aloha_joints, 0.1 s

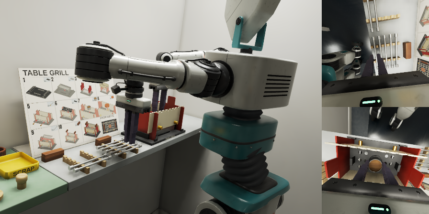R joints 103 4 -102 78 105 -83 57, 462 36 108, 0 0 -100, -27 96 0, 48. L joints 106 78 -111 137 89 -84 -16, 305 296 62, -1 0 -100, 96 27 -1, 14. Torso joints 390. Base. Camera -436 818 397, 73 -65 -21, -64 -76 12
[1.852, 1.355, -1.929, 2.385, 1.556, -1.472, -0.280, 0.11, 1.799, 0.065, -1.772, 1.368, 1.835, -1.440, 0.993, 0.38, 0.390, 0.000, 0.000, 0.000]

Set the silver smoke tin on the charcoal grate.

[1.852, 1.355, -1.929, 2.385, 1.556, -1.472, -0.280, 0.11, 1.783, 0.066, -1.779, 1.370, 1.821, -1.428, 0.996, 0.30, 0.390, 0.000, 0.000, -0.001]
